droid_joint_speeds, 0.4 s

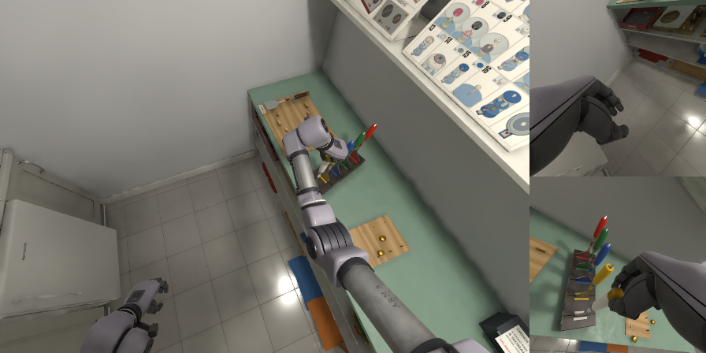R joints 38 -9 58 -44 -97 89, 601 -293 322, 0 1 -100, 2 -100 -1, 17, tips 14 31 124, 22 63 125, 5 63 125, -12 43 56, -28 40 51. L joints -50 28 132 10 -55 20, 195 337 214, -21 0 -98, -98 4 21, 26, tips 15 -26 124, 22 -68 126, 5 -68 126, -11 -40 66, -27 -38 59. Torso joints 761. Base. Camera 222 -7 993, 44 -5 -90, -11 -99 0

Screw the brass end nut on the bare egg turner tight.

[0.62, 0.07, -1.09, 0.48, -0.36, 1.46, 0.98, 0.000, 0.000, 0.000, 0.000, 0.000, 0.000, 0.000, 0.000, 0.000, 0.000, 0.000, 0.000, 0.000, 0.000, 0.000, 0.00, 0.00, 0.00, 0.00, 0.00, 0.00, 0.72, 0.000, 0.000, 0.000, 0.000, 0.000, 0.000, 0.000, 0.000, 0.000, 0.000, 0.000, 0.000, 0.000, 0.000, 0.000, 0.000, 0.000, 0.000, 0.000]
